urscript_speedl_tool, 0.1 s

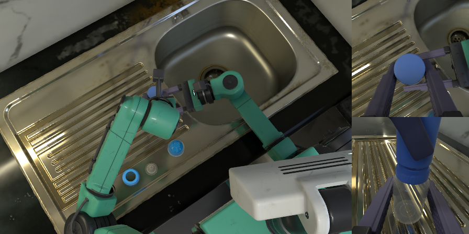R -14 1048 363, -94 28 -20, -21 0 98, 47. L -5 969 367, -6 84 55, 99 -1 13, 38. Camera 1098, 5 95 30, 100 -5 0

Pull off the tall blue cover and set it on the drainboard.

speedl(in_tool([0.000, 0.000, 0.000, 0.00, 0.00, 0.00]), a=5) # right
rq_move(135) # right
speedl(in_tool([0.057, 0.000, -0.086, 0.00, 0.00, 0.00]), a=5) # left
rq_move(251) # left
